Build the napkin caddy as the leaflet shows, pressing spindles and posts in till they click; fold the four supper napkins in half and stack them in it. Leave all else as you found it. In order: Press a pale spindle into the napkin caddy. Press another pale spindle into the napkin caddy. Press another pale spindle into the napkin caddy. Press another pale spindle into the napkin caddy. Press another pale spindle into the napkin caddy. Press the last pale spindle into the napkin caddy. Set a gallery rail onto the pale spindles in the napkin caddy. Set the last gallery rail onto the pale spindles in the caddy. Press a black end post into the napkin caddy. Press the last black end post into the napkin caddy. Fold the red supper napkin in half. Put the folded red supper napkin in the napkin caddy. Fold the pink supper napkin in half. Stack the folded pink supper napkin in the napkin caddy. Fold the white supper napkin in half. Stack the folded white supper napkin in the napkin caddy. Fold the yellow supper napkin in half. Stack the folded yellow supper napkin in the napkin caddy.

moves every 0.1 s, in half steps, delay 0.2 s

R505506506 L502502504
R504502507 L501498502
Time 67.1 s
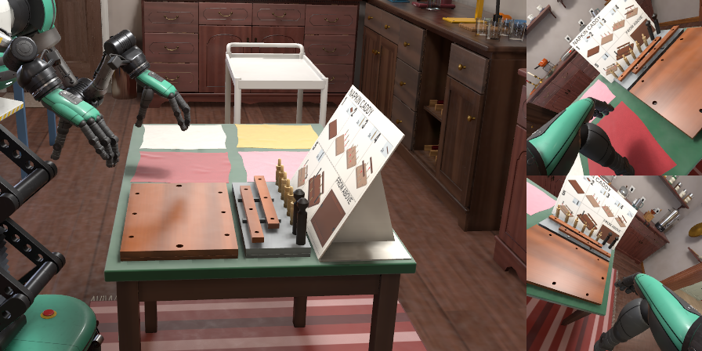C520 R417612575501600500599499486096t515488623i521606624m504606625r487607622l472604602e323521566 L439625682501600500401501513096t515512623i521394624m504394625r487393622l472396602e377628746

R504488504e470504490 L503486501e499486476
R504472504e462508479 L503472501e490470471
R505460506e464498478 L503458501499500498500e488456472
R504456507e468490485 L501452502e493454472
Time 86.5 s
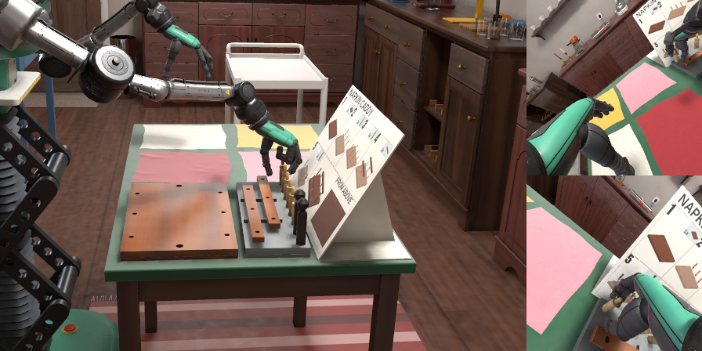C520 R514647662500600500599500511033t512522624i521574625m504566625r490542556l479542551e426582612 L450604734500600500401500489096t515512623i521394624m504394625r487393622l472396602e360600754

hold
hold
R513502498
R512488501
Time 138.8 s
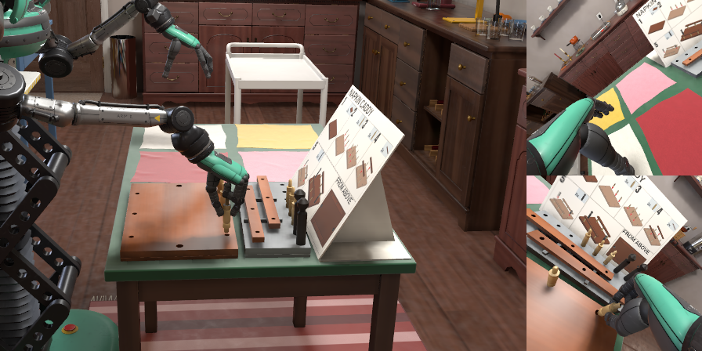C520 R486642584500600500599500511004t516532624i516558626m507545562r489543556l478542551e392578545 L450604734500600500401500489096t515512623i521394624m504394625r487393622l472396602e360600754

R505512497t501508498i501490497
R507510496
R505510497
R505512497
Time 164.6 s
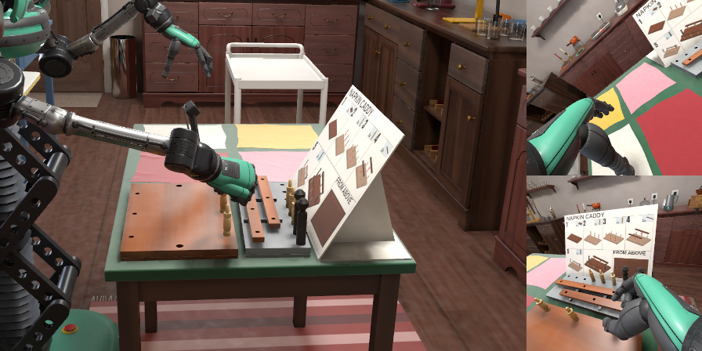C520 R489630586492575565599500512019t515523624i515571626m506543574r490541566l478539560e394574544 L450604734500600500401500489096t515512623i521394624m504394625r487393622l472396602e360600754

R543502554471500497500
R546502555473500496500
R546500555473500496500
R546500555471502497500
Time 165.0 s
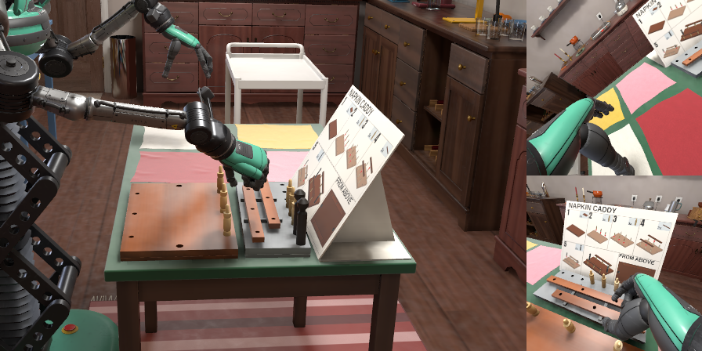C520 R497630597494587548599501512019t515523624i515571626m506543574r490541566l478539560e403574548 L450604734500600500401500489096t515512623i521394624m504394625r487393622l472396602e360600754

R546500555471502497500
R546500555471502497500
R543500550471500497500
R539502545471500497500
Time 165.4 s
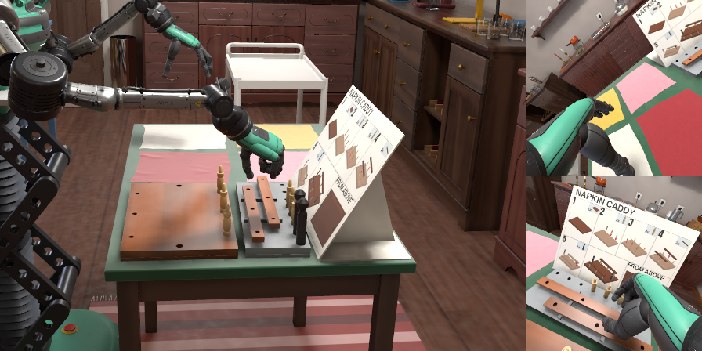C520 R505629609496595530599501512019t515523624i515571626m506543574r490541566l478539560e413575558 L450604734500600500401500489096t515512623i521394624m504394625r487393622l472396602e360600754

R537506542475500495500
R540510543478500496500
R543518541483502497500e520494526
R544526538486502498500
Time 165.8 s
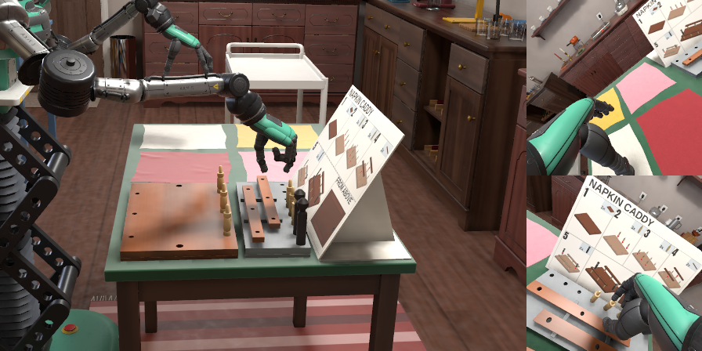C520 R511629617498599513599500512019t515523624i515571626m506543574r490541566l478539560e419576566 L450604734500600500401500489096t515512623i521394624m504394625r487393622l472396602e360600754

R536526527490500498500
R527520518493498499500
L504502498
R511508504
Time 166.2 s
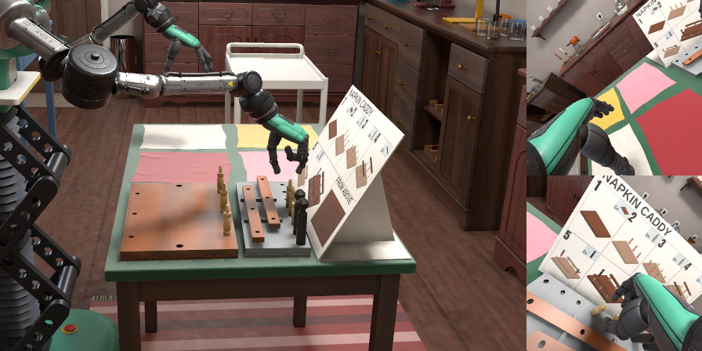C520 R518633625499600502599500511020t515523624i515571626m506543574r490541566l478539560e426575579 L450604734500600500401500489096t515512623i521394624m504394625r487393622l472396602e360600754

R509508500
hold
hold
hold
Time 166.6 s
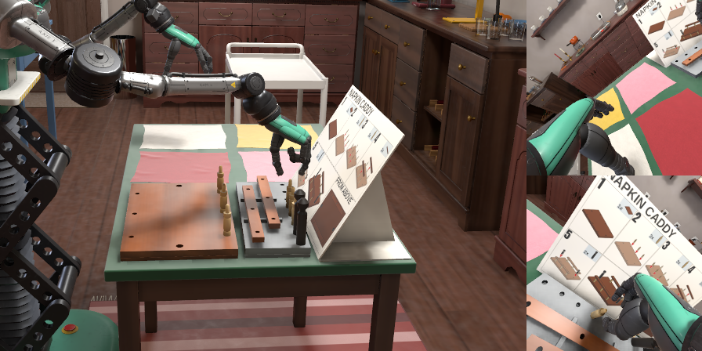C520 R519634625500600500599500512020t515523624i515571626m506543574r490541566l478539560e427575581 L450604734500600500401500489096t515512623i521394624m504394625r487393622l472396602e360600754

hold
R509514500
R510524502500502500500
R511536504
R511546504
R510548502
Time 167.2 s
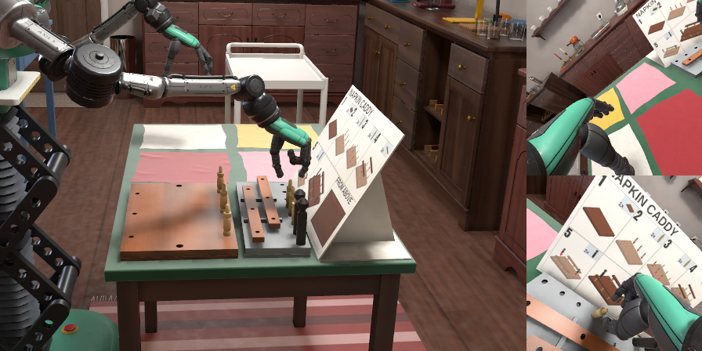C520 R519636626500600500599500511020t515523624i515571626m506543574r490541566l478539560e427577582 L450604734500600500401500489096t515512623i521394624m504394625r487393622l472396602e360600754

R509546500
R510536502
R512526501
R511516499
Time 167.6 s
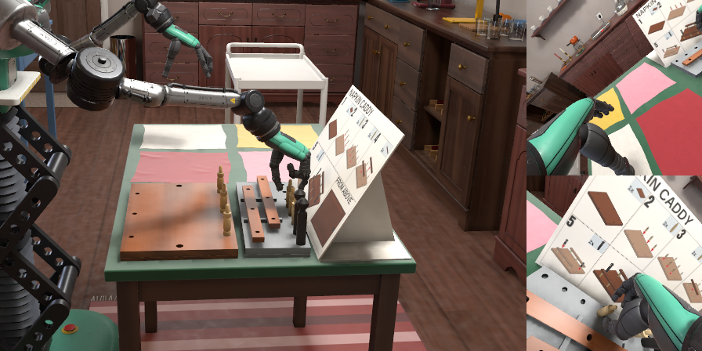C520 R519645626500600500599500511020t515523624i515571626m506543574r490541566l478539560e427579586 L450604734500600500401500489096t515512623i521394624m504394625r487393622l472396602e360600754

hold
hold
hold
R510506502
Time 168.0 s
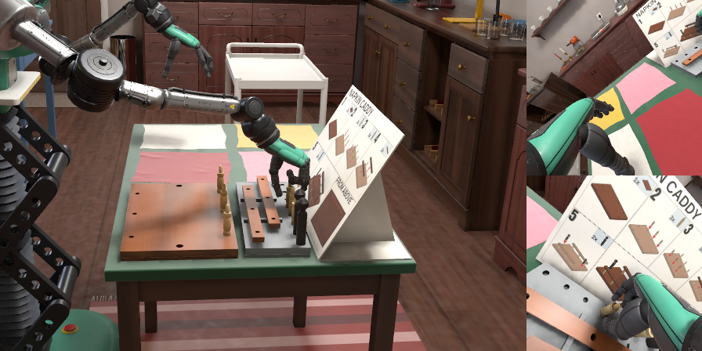C520 R519647626500600500599500511020t515523624i515571626m506543574r490541566l478539560e426579586 L450604734500600500401500489096t515512623i521394624m504394625r487393622l472396602e360600754

R506506504
hold
R510508502
hold
hold
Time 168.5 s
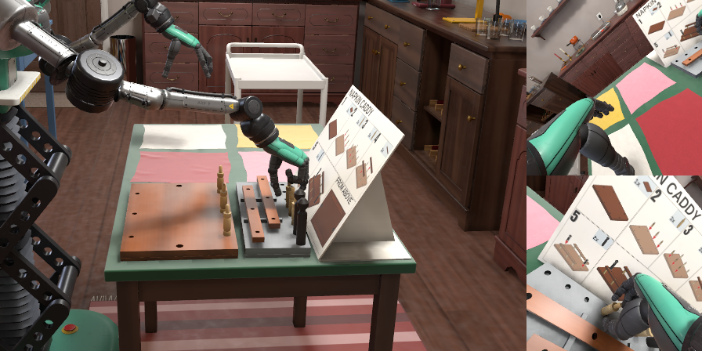C520 R519647626500600500599500511020t515523624i515571626m506543574r490541566l478539560e426579586 L450604734500600500401500489096t515512623i521394624m504394625r487393622l472396602e360600754

Rt500503500i500496500
Rt500505500i500494500
Rt500505500i500494500
Rt500505500i500494500
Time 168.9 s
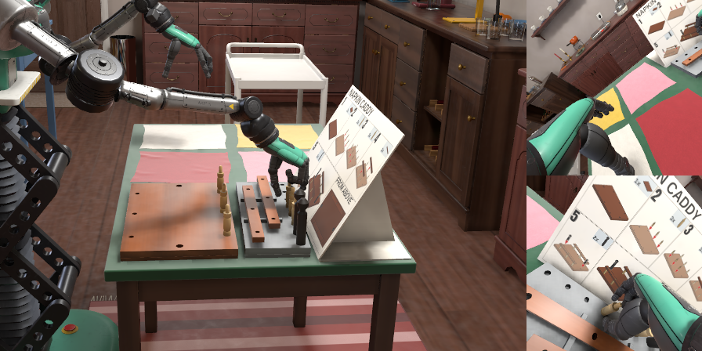C520 R519647626500600500599500511019t515523624i515570626m506543574r490541566l478539560e426579586 L450604734500600500401500489096t515512623i521394624m504394625r487393622l472396602e360600754

Rt499504500i500494500
Rt500504500i501494500
Rt500504500i501494500
Rt500505500i501494500
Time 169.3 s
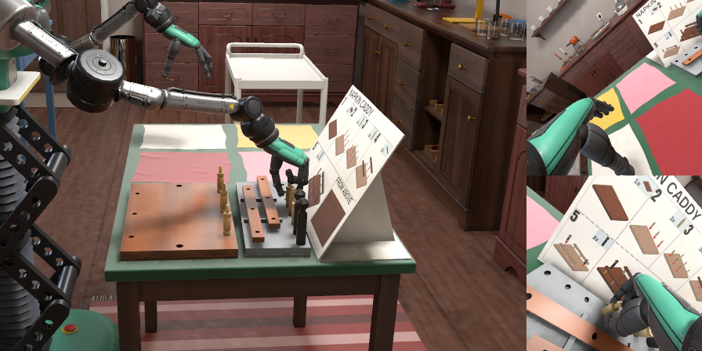C520 R519647626500600500599500511008t515529624i515563626m506544574r490541566l478539560e426579586 L450604734500600500401500489096t515512623i521394624m504394625r487393622l472396602e360600754

Rt500503499i500496498
Rt501507498i501492497m500500498r500500499l501500499
Rt501511496i502488495m500500497r500500497l501500497
Rt501512496i502489496m500500497
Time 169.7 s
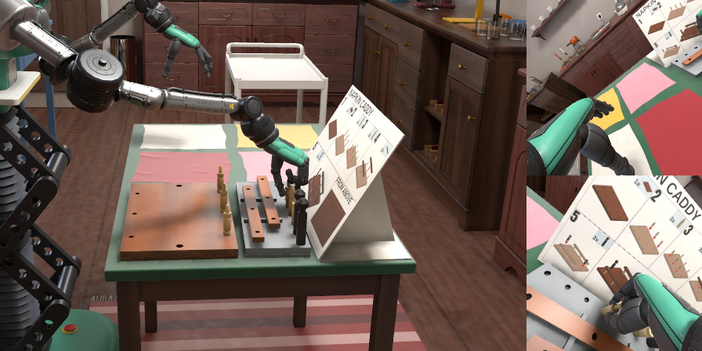C520 R519647626500600500599500511005t515531625i516559626m506544574r490541566l478539560e426579586 L450604734500600500401500489096t515512623i521394624m504394625r487393622l472396602e360600754

Rt501512496i502488496m500500497r500500497l501500497
Rm500500497r500500497l501500498
Rt501512497m500500497l500500498
Rm500500497r500500497l500500498
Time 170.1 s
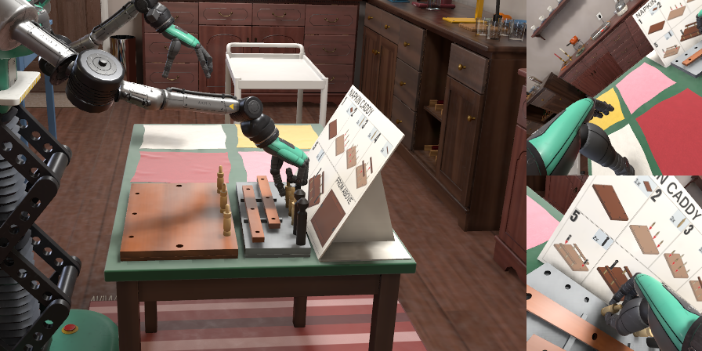C520 R519647626500600500599500511003t515532624i516558625m506544571r490540563l479539556e426579586 L450604734500600500401500489096t515512623i521394624m504394625r487393622l472396602e360600754

hold
Rm500500497r500501497l500501498
hold
Rm500500497r500501498l500501498
hold
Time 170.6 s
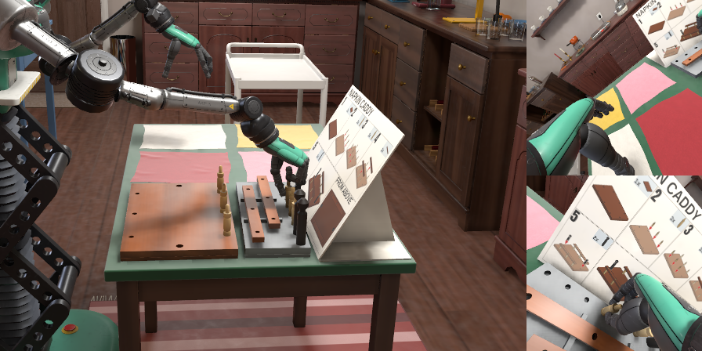C520 R519647626500600500599500511003t515532624i516558626m506544566r490541558l479540553e426579586 L450604734500600500401500489096t515512623i521394624m504394625r487393622l472396602e360600754

hold
R511504499m500501498r499501499l500501499
R511498499
R510492502
R510488502
R509486500501500502500
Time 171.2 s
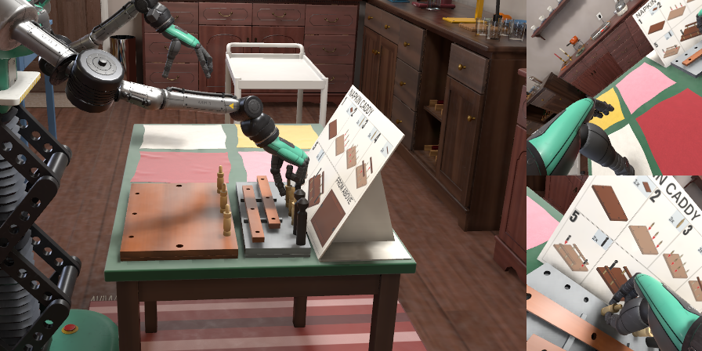C520 R519646626500600500599500511004t515532624i516558626m507545563r490542556l478541551e426579586 L450604734500600500401500489096t515512623i521394624m504394625r487393622l472396602e360600754

R509488500
R510492502501498502500
R512498501
hold
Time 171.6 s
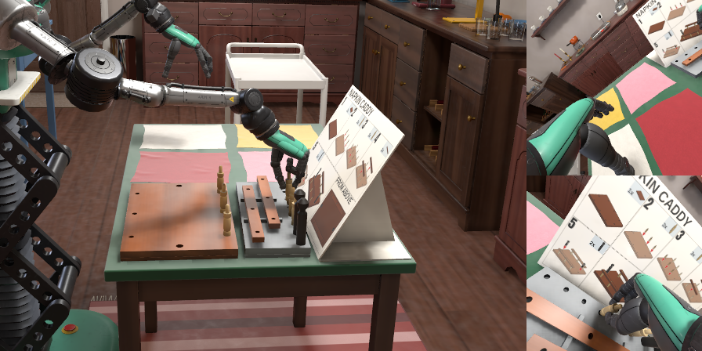C520 R519642626500600500599500511004t515532624i516558626m507545562r490542556l478542551e426578584 L450604734500600500401500489096t515512623i521394624m504394625r487393622l472396602e360600754

R509506500
hold
hold
R508494503
R505480502
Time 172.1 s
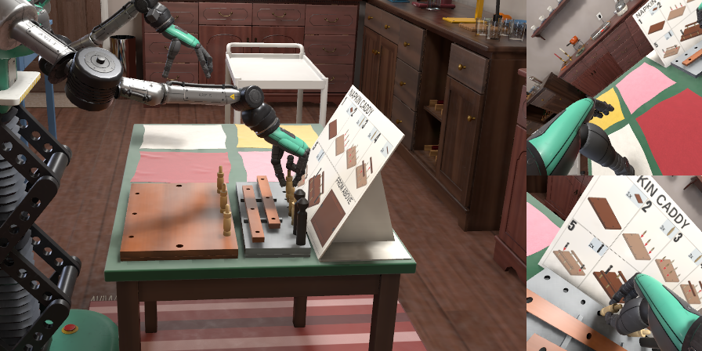C520 R519641626500600500599500511004t515532624i516558626m507545562r490542556l478542551e426578584 L450604734500600500401500489096t515512623i521394624m504394625r487393622l472396602e360600754

R495464503
R479460504e476488427
R456474507e466494419
R435492508498500501500e456502417
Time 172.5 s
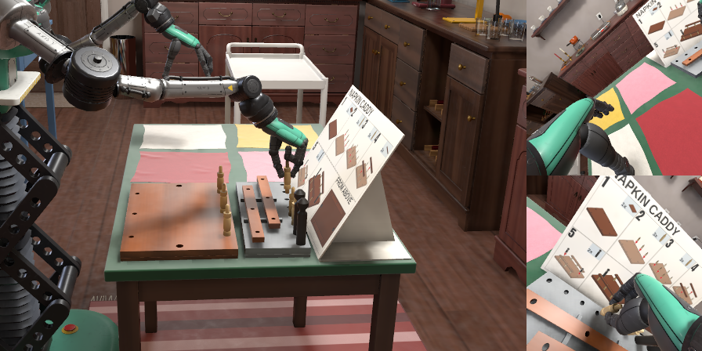C520 R516633627500600500599500511004t515533624i516558626m507545562r490542556l478542551e425576578 L450604734500600500401500489096t515512623i521394624m504394625r487393622l472396602e360600754

R425502511
R423504512
R423506512
R425506511
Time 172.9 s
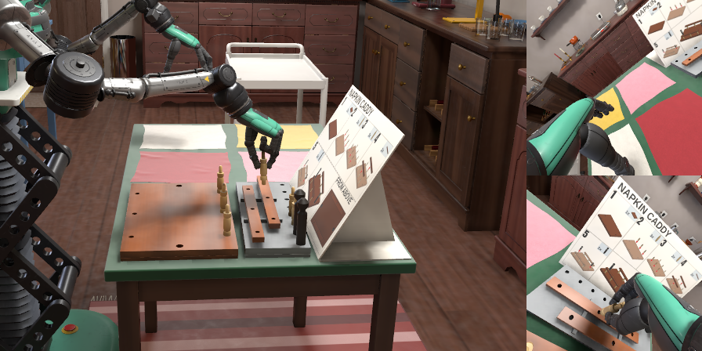C520 R499631628501600499599499511004t515533624i516558626m507545562r490542556l478542551e418578567 L450604734500600500401500489096t515512623i521394624m504394625r487393622l472396602e360600754

R425506511
R425506511
R424506514501500502500e460490453
R424506514e462488456
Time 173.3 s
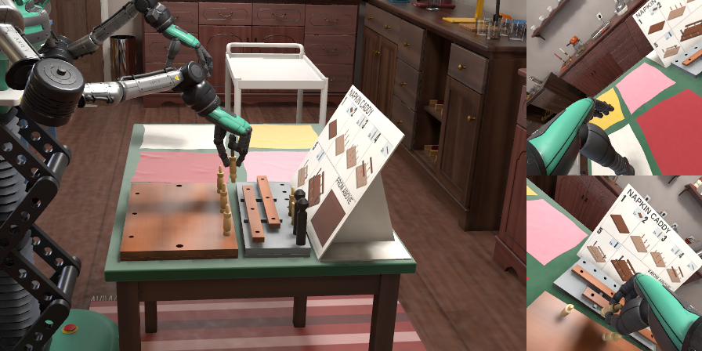C520 R482631631501600500599499511004t515533624i516558626m507545562r490542556l478542551e411579560 L450604734500600500401500489096t515512623i521394624m504394625r487393622l472396602e360600754

R422508515t502512496r500501500
R425508516
R425508516
R425508516
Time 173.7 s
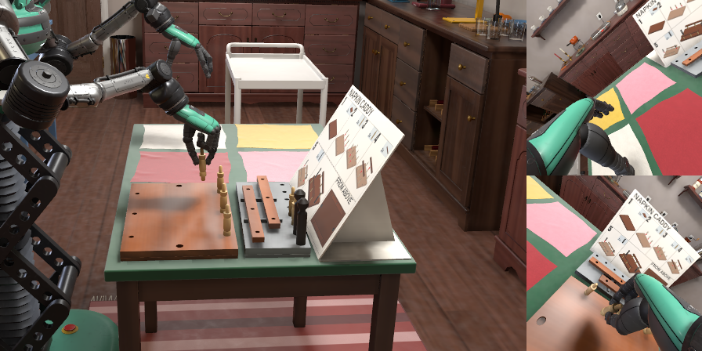C520 R465632634501600500599499511004t515533624i516558626m507545562r490543556l478542551e406580555 L450604734500600500401500489096t515512623i521394624m504394625r487393622l472396602e360600754

R424508514
R424506514
R425508516e474502484
R427512515e476504488
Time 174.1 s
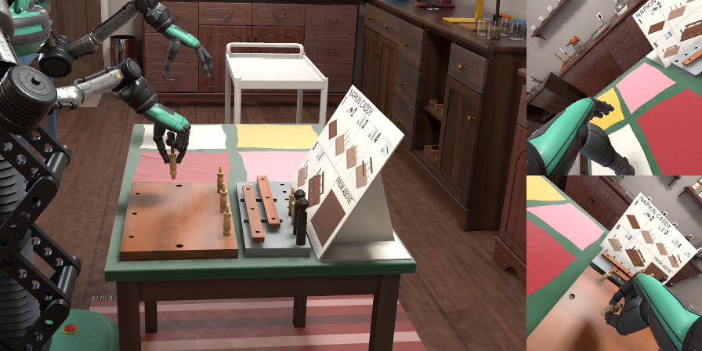C520 R450632636500600500599500511004t515533624i516558626m507545562r490543556l478542551e402581553 L450604734500600500401500489096t515512623i521394624m504394625r487393622l472396602e360600754

R437522512
R449528510
R466526508
R480520505
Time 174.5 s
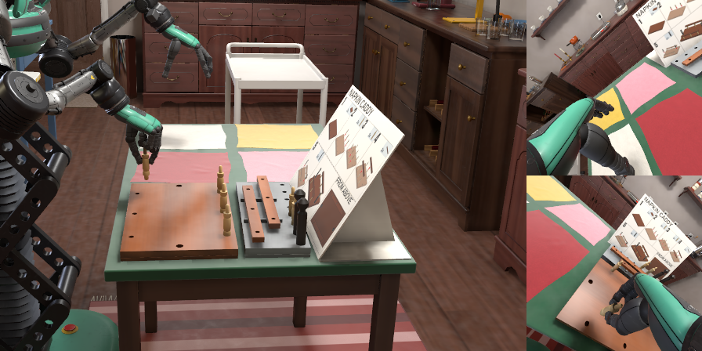C520 R434635639500600500599500511004t515533624i516558626m507545562r490543556l478542551e398583552 L450604734500600500401500489096t515512623i521394624m504394625r487393622l472396602e360600754

R492512502
hold
hold
hold
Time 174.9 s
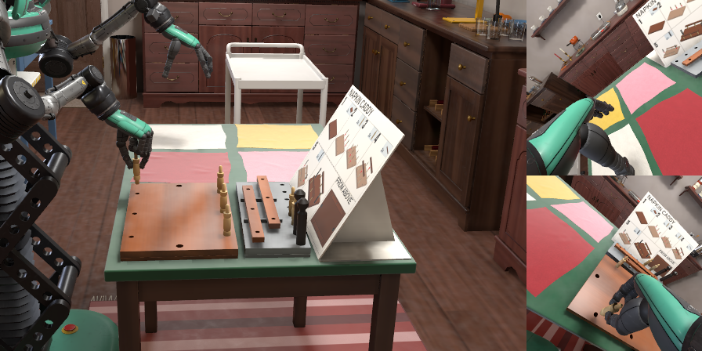C520 R430637639500600500599500511004t515533624i516558626m507545562r490543556l478542551e396585552 L450604734500600500401500489096t515512623i521394624m504394625r487393622l472396602e360600754

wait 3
R504506503
hold
hold
R504504498
hold
hold
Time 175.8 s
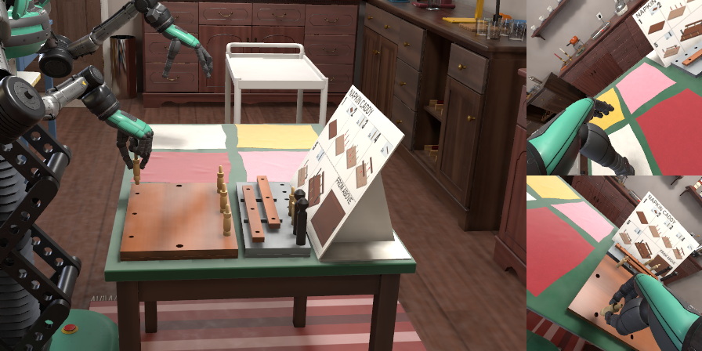C520 R430638640500600500599500511004t515533624i516558626m507545562r490543556l478542551e396585553 L450604734500600500401500489096t515512623i521394624m504394625r487393622l472396602e360600754

R503506501
R503508501
R501510502
R501512502
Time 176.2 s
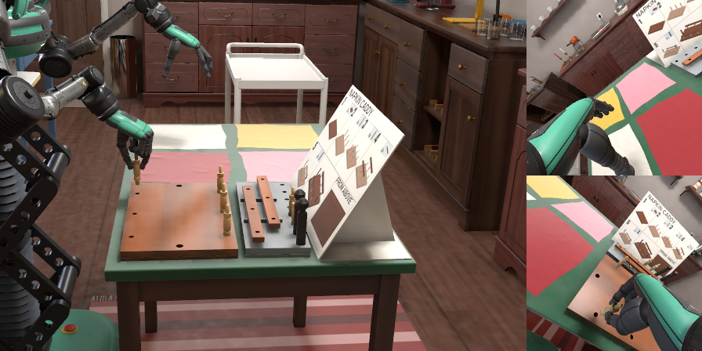C520 R430638640500600500599500511004t515533624i516558626m507545562r490543556l478542551e396585553 L450604734500600500401500489096t515512623i521394624m504394625r487393622l472396602e360600754

R503512501
R503512501
R503514501
R503514501
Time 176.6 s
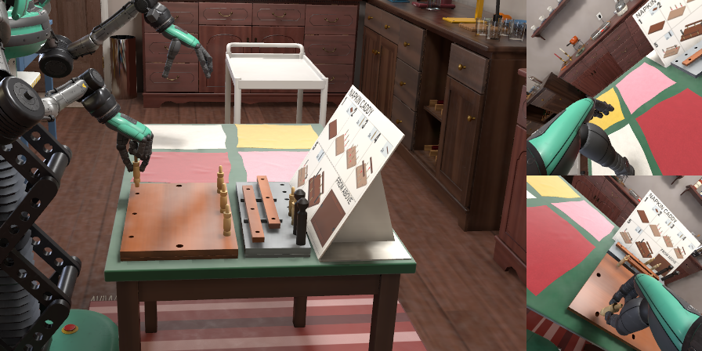C520 R430639640500600500599500511004t515533624i516558626m507545562r490543556l478542551e395586553 L450604734500600500401500489096t515512623i521394624m504394625r487393622l472396602e360600754

R503514501
R503514501
R503514501
R503512501
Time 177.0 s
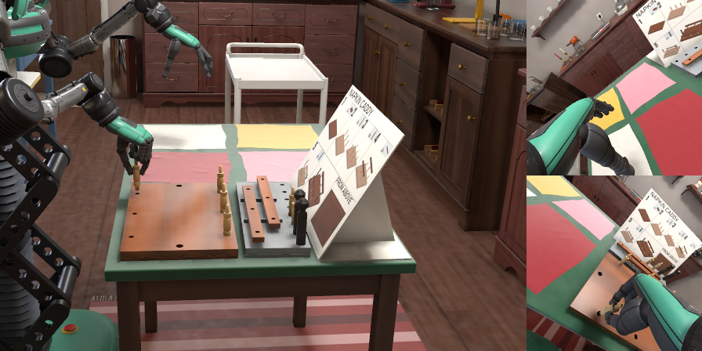C520 R430642640500600500599500511004t515533624i516558626m507545562r490543556l478542551e395586553 L450604734500600500401500489096t515512623i521394624m504394625r487393622l472396602e360600754

R503512501
R502514499
R502514499t502511497
R503514501
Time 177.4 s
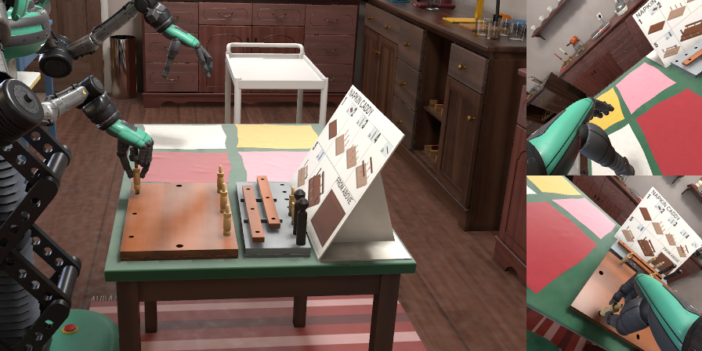C520 R430644640500600500599500511004t515533624i516558626m507545562r490543556l478542551e394587553 L450604734500600500401500489096t515512623i521394624m504394625r487393622l472396602e360600754

R503512501
R503512501
hold
R503508501
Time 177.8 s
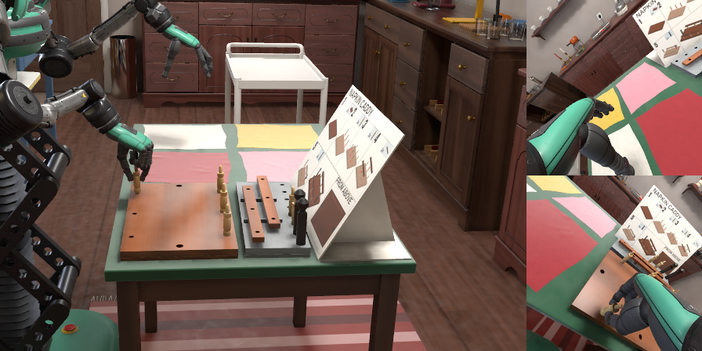C520 R430645640500600500599500511004t516533624i516558626m507545562r490543556l478542551e394587554 L450604734500600500401500489096t515512623i521394624m504394625r487393622l472396602e360600754

hold
hold
hold
Rt502514496i502485495
R503506501t502515495i502484494
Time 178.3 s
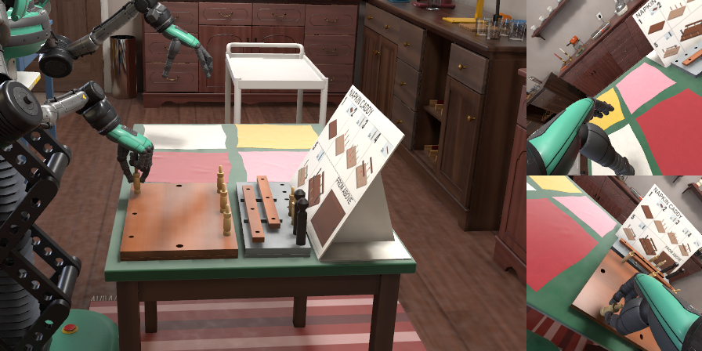C520 R430646640500600500599500511004t516533624i516558626m507545562r490543556l478542551e394587554 L450604734500600500401500489096t515512623i521394624m504394625r487393622l472396602e360600754

R503510501
R502512499
R502512499
hold
